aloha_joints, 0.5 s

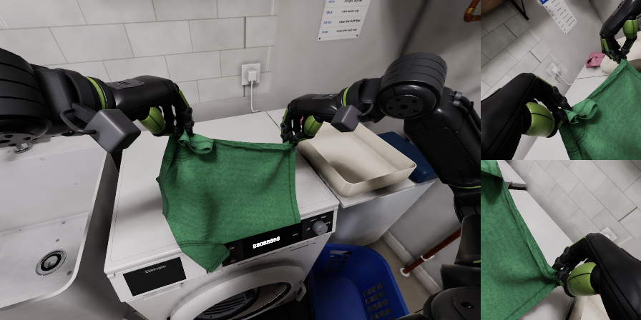R joints 47 64 -11 132 74 -86 29, 417 -250 1041, 22 9 -97, 90 36 24, 0, tips 13 49 121, 23 55 125, 3 58 125, -13 50 122, -28 52 109. L joints 109 39 -80 125 68 -57 55, 421 -21 1111, 30 -29 -91, -64 64 -42, 0, tips 14 -50 120, 24 -56 125, 4 -57 126, -13 -50 122, -28 -52 109. Torso joints 341. Base. Head -18 42. Camera 101 -27 1316, 71 -23 -67, -31 -95 0
[1.911, 0.674, -1.388, 2.173, 1.190, -0.999, 0.967, 0.00, 0.014, -0.050, 0.120, 0.024, -0.056, 0.125, 0.004, -0.057, 0.126, -0.013, -0.050, 0.122, -0.028, -0.052, 0.109, 0.814, 1.115, -0.199, 2.309, 1.291, -1.506, 0.505, 0.00, 0.013, 0.049, 0.121, 0.023, 0.055, 0.125, 0.003, 0.058, 0.125, -0.013, 0.050, 0.122, -0.028, 0.052, 0.109, 0.341, 0.000, 0.000, 0.000, -0.315, 0.732]

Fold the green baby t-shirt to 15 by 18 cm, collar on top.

[1.813, 0.627, -1.470, 1.929, 1.205, -0.913, 0.766, 0.00, 0.020, -0.077, 0.103, 0.019, -0.035, 0.115, 0.004, -0.044, 0.120, -0.013, -0.051, 0.122, -0.028, -0.052, 0.109, 0.913, 0.929, -0.426, 2.106, 1.061, -1.515, 0.469, 0.00, 0.020, 0.077, 0.103, 0.019, 0.035, 0.115, 0.005, 0.045, 0.120, -0.013, 0.050, 0.122, -0.028, 0.052, 0.109, 0.340, 0.000, 0.000, 0.000, -0.315, 0.732]
